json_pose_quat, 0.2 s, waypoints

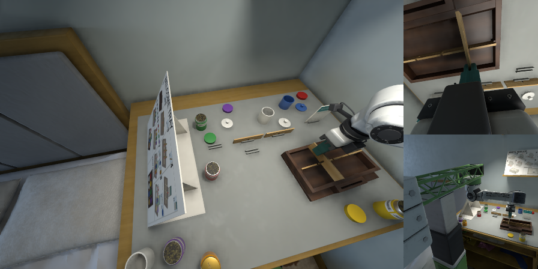R 625 -277 99, 0 0 -100, -6 100 0, 4. Base. Head -12 58. Camera 510 181 541, 52 -11 -85, -21 -98 0
{"arm": {"position": [0.625, -0.277, 0.099], "rotation": [0.001, 0.030, -1.000, -0.002], "gripper": 0.004}, "base": [0.000, 0.000, 0.000], "head": [-0.208, 1.012]}

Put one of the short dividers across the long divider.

{"arm": {"position": [0.625, -0.277, 0.089], "gripper": 0.000}}
